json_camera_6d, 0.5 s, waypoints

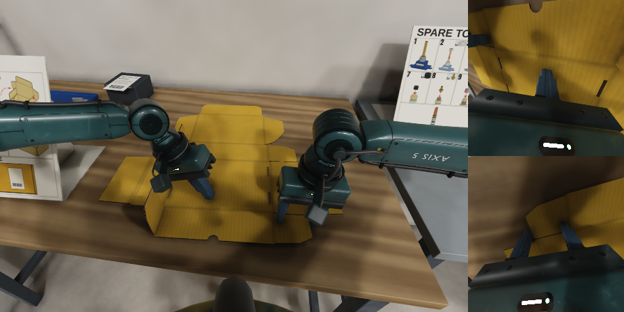R 127 126 461, -8 74 67, -99 -12 1, 57. L -58 83 509, 43 70 57, -87 14 48, 0. Base. Head 0 42. Camera 417, 0 -74 -67
{"right": {"position": [0.127, 0.126, 0.461], "rotation": [-0.083, 0.664, -0.743, -0.993, -0.116, 0.007], "gripper": 0.057}, "left": {"position": [-0.058, 0.083, 0.509], "rotation": [-0.256, 0.702, -0.664, -0.867, 0.137, 0.479], "gripper": 0.000}, "base": [0.000, 0.000, 0.000], "head": [0.001, 0.733]}

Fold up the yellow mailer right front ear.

{"right": {"position": [0.115, 0.094, 0.435], "rotation": [-0.079, 0.660, -0.747, -0.956, -0.263, -0.132], "gripper": 0.056}, "left": {"position": [-0.058, 0.091, 0.516], "rotation": [-0.257, 0.700, -0.666, -0.871, 0.131, 0.474], "gripper": 0.000}, "base": [0.000, 0.000, 0.000], "head": [0.001, 0.733]}
